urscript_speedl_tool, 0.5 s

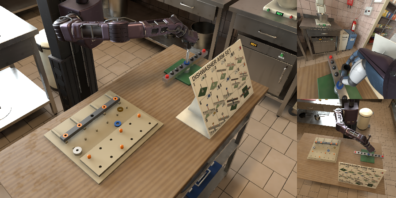R 227 717 1217, 2 88 47, 100 -4 2, 11, tips 14 22 91, 15 54 92, 5 38 53, -8 36 47, -18 35 43. Base. Camera 913, 1 68 73, 100 -1 0

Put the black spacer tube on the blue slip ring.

speedl(in_tool([-0.028, -0.003, 0.048, 0.00, 0.00, 0.00]), a=5)
rq_move(255)
set_thumb([0.000, 0.000, 0.000])
set_index([0.000, 0.000, 0.000])
set_middle([0.000, 0.000, 0.000])
set_ring([0.000, 0.000, 0.000])
set_little([0.000, 0.000, 0.000])
set_base([0.000, 0.000, 0.000])
